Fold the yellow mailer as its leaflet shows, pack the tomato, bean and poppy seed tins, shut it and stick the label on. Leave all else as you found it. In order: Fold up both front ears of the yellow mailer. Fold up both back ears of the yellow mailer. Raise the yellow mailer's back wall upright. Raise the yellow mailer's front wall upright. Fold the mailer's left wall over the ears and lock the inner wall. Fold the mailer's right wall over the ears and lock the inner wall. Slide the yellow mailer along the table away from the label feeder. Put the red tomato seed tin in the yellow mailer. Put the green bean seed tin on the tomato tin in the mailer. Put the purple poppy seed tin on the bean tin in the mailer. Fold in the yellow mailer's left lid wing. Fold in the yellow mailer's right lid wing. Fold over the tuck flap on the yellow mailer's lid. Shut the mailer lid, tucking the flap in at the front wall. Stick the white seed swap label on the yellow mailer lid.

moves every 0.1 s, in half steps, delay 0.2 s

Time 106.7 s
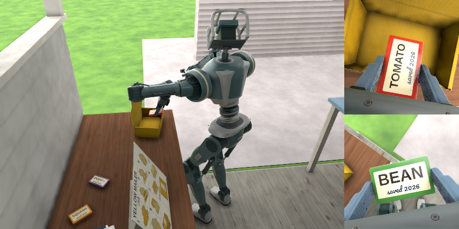C534 R518730663466591525560500580093e581673710 L473735608458591504507499600058e454666547

L468514501
L439528505
L434542504
L445552504500502500500
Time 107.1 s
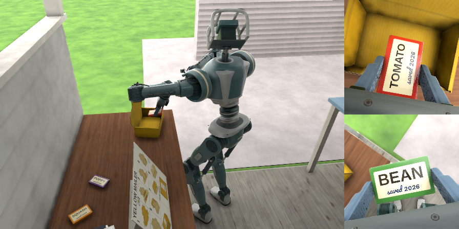C534 R518730663466591525560500580093e581674710 L469737608458591503507500600058e455667544

L466564502
L483570501e498522516
L496566502e496520521
L501554502e497518519
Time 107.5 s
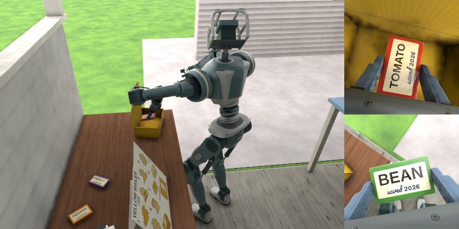C534 R518730663466591525560500580093e581673710 L459749609458591503508500600058e455671544

L500544500e499518513
L500534500e498512512
L502520499
L502512499
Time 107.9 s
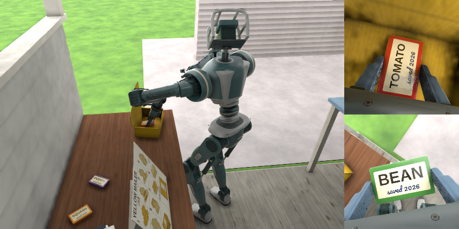C534 R518730663466591525560500580093e581673710 L458760609457590503508500600059e455674548

L499508498500500496500
hold
hold
L500504500499500498513
